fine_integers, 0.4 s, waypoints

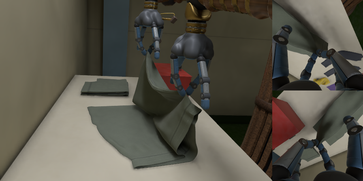R 532 -280 289, 1 0 -100, 100 5 1, 0, tips 0 -9 178, 115 0 177, 0 10 181, -116 0 177. L 501 61 216, 0 0 -100, -100 5 0, 0, tips 0 7 178, 115 0 177, 0 -11 181, -116 0 177. Base. Camera 838 635 418, -27 -91 -32, -96 26 7
53171,-28026,28909,21607,22696,17,0,0,-851,17777,11530,20,17700,33,959,18085,-11581,11,17720,50055,6065,21553,21696,-22703,-8,0,0,662,17805,11550,0,17717,7,-1109,18136,-11589,2,17720,0,0,0

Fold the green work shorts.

48920,-29314,30244,22364,21996,-27,0,0,1179,16435,11510,19,17753,-36,-2493,15535,-11573,11,17727,48854,6131,21540,21702,-22696,-34,0,0,-1363,16462,11575,0,17662,34,2497,15529,-11630,2,17718,2,-1,0
